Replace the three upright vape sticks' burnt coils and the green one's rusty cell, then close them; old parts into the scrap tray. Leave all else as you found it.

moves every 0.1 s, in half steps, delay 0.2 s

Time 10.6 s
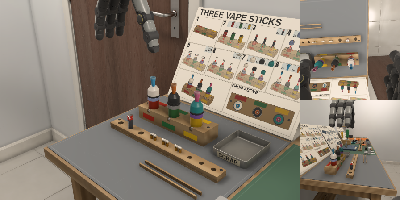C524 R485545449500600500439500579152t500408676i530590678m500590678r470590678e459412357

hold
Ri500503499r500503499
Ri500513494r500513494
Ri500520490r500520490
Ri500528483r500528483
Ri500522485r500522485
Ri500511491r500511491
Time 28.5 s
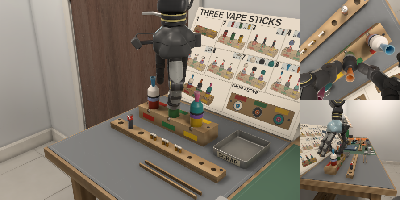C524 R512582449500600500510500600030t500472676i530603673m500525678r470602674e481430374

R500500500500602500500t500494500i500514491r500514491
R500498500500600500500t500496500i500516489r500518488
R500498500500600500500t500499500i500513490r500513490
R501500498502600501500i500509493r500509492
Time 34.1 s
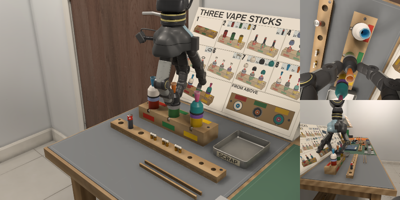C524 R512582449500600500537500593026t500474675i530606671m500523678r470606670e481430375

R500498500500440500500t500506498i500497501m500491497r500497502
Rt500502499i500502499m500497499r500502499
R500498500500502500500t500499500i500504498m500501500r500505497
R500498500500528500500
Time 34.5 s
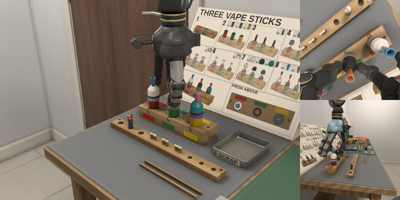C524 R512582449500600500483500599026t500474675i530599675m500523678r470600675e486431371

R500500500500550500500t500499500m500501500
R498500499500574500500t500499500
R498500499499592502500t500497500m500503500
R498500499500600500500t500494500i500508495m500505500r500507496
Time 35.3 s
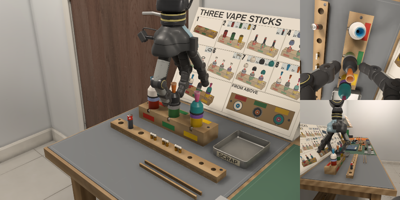C524 R512582449500600500576500565040t500467676i530612667m500530678r470613666e473429380

R500500500501598498500t500502500i500506495m500498500r500506495
R500500500501584498500t500505500m500495500
R498500499500568500500
R501500498500544500500t500505500m500495500
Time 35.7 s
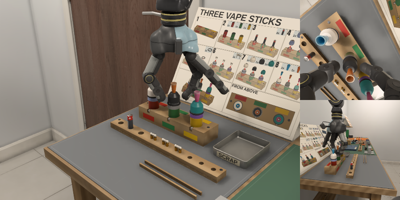C524 R512582449500600500600500496040t500467676i530624658m500530678r470624657e465429385

R500500500500522500500t500505500m500495500
R500500500500502500500t500505500m500495500
R500500500500484500500t500501500m500497499
R500500500500460500500t500503498i500501499m500493497r500497502
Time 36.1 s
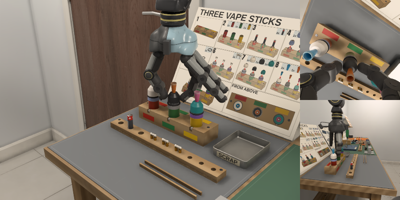C524 R512582449500600500595500467029t500473676i530622660m500525678r470625657e463429387

R501500498500436500500t500506498i500496503m500488496r500493506
R500500500500416500500t500507498i500492506m500487496r500493506
R500498500500404500500t500508498i500492506r500492506
R500498500500400500500i500495503r500492506
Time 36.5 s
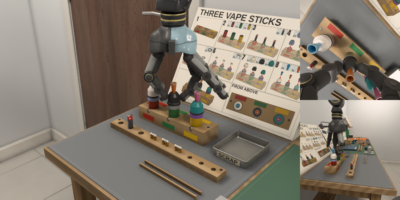C524 R512582449500600500600500504027t500474675i530617663m500524678r470621660e467429384

R500498500500398500500i500499501m500487496r500492506
R500498500500400500500i500501499r500492505e546504469
R500498500500400500500i500502498r500492505
R502498501500400500500r500492505
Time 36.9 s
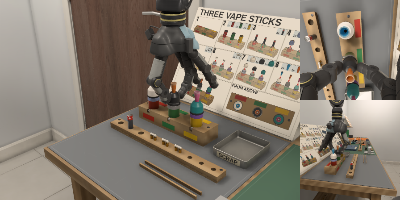C524 R512582449500600500569500572026t500474675i530606671m500524678r470611668e476429378

R500498500500402500500i500503498m500488496r500492504
R500500500500420500500
R500500500500442500500
R500498500500468500500r500495502
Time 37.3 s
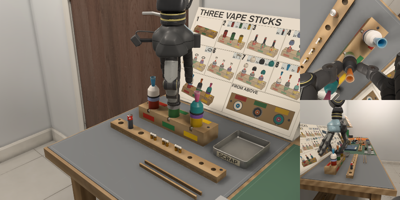C524 R512582449500600500502500600026t500474676i530603673m500523678r470601674e484431372

hold
hold
R502500501500504500500t500506498i500503498m500491497
R503500499500512500500t500502499i500501499m500497499r500501500
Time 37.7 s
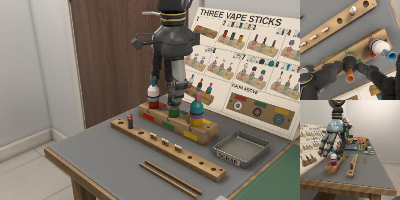C524 R512582449500600500481500598026t500474676i530604673m500523678r470596676e486431371

R500500500501530503500t500499500i500501500m500501500r500502499
R500500500502550501500
R500500500500572500500t500499500i500502499m500501500
R498500499500592500500t500499500
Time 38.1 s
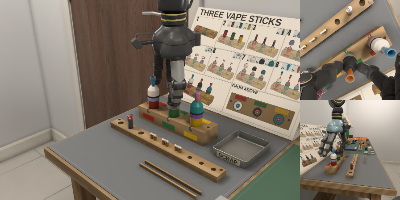C524 R512582449500600500498500600029t500473676i530603673m500525678r470596675e484431373

R498500499500600500500t500497500i500501500m500503500r500502499
R498500499500600500500t500493500i500507495m500506500r500510495
R498498499500600500500t500494500i500509494r500516491
R500498500500600500500t500497500i500515489r500516490
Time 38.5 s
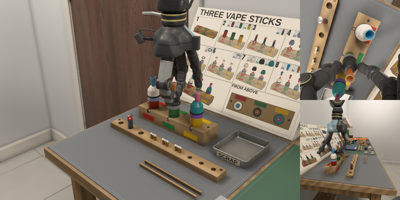C524 R512582449500600500562500578033t500471676i530605672m500527678r470598675e475429378

R500500500500600500500t500499500r500515489
R500500500500598500500t500502500i500513489m500498500r500514489
R500500500500584500500t500505500m500495500
R500500500500568500500r500505496
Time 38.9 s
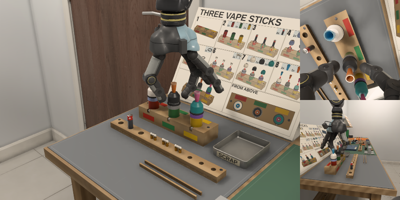C524 R512582449500600500599500513042t500466676i530619662m500531678r470617663e467429384

R501500498500544500500t500505500m500495500
R500500500500522500500t500505500m500495500
R500500500500502500500t500505500m500495500
R500500500500484500500t500501500i500503497m500498500
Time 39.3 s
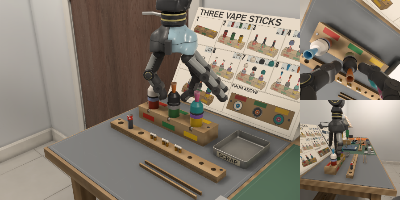C524 R512582449500600500595500469031t500471676i530621660m500526678r470625657e463429387

R500500500500460500500t500503499i500501499m500494498r500497503
R501500498500436500500t500506498i500497502m500488496r500493506
R501500498500416500500t500507497i500493505m500487495r500493506
R500498500500404500500t500509497i500493506m500486495r500492506
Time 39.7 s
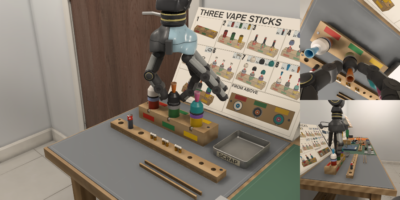C524 R512582449500600500599500488028t500473676i530620661m500524678r470623658e466429385

R500498500500400500500i500495503m500487496r500492506e544500470
R500498500500398500500i500498501r500492506
R501498498500400500500i500497502r500492505
R500498500500400500500i500493504r500492505
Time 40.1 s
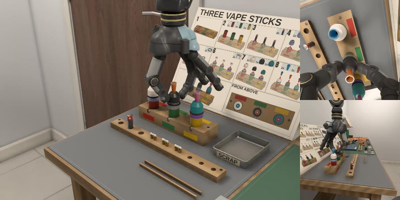C524 R512582449500600500582500557026t500474675i530610669m500523678r470614666e474429379

R500498500500400500500r500492505
R503498499500404500500i500496502r500492505
R503498499500420500500i500496502r500493504
R500498500500440500500t500506498m500490497r500497501
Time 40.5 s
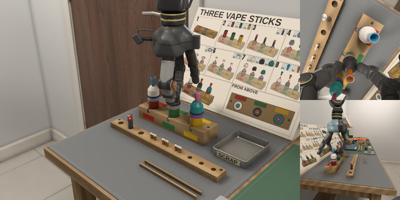C524 R512582449500600500519500598026t500474675i530603673m500523678r470604672e483431373

Rt500502499i500499500m500497499r500502499
R500498500500502500500t500499500i500502499m500501500r500505497
R500498500500528500500r500504498
R500500500500550500500t500499500m500501500
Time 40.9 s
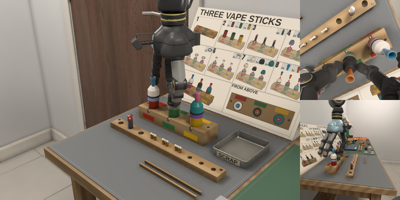C524 R512582449500600500484500599027t500473675i530601674m500524678r470601674e485431372

R500500500499574502500t500499500
R498500499499592502500t500497500m500503500
R498500499500600500500t500493500i500507496m500506500r500507496
R498500499500600500500t500494500i500514491r500513491
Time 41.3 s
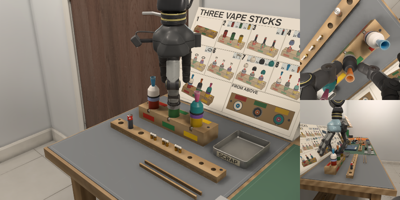C524 R512582449500600500528500596031t500472676i530603673m500525678r470604672e480430375

R500500500500600500500t500497500i500514490r500514490
R500500500500600500500i500511492r500512491
R500498500500600500500i500509493r500509493e463498522
R500498500500598500500t500501500i500507494m500498500r500506495
